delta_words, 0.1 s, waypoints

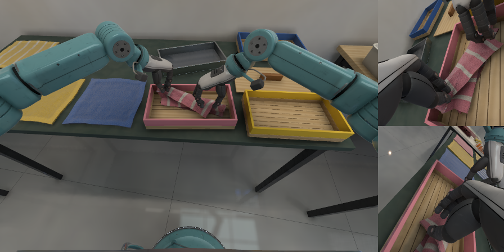R 65 394 366, 0 100 -5, -99 1 16, 26, tips 15 26 124, 21 67 125, 4 67 125. L -86 385 435, 0 100 0, -71 0 -70, 0, tips 14 -39 125, 22 -52 126, 4 -55 125. Base. Head 0 55. Camera 468, 0 82 57, 100 0 0

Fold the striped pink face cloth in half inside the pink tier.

R left 9 down 9 away 5 ccw 6 close 1t500500500i500500500m500500500 L left 1 tipaway 0 open 1t505467484i497522489m500508496 B500500500 E498500
